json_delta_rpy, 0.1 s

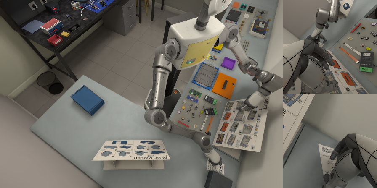R 731 -147 23, 20 7 -98, 93 30 21, 24, tips 15 21 123, 17 77 123, 7 47 79, -11 43 70. L 520 181 203, -2 1 -100, -37 93 1, 38, tips 14 -24 134, 26 -77 136, 7 -77 135, -11 -43 72. Base. Camera 594 -622 1092, -44 20 -87, 41 91 0

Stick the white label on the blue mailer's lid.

{"right": {"position": {"x": 0.0, "y": -0.1, "z": -2.4}, "grip": 0.26}, "left": {"grip": 0.37}}
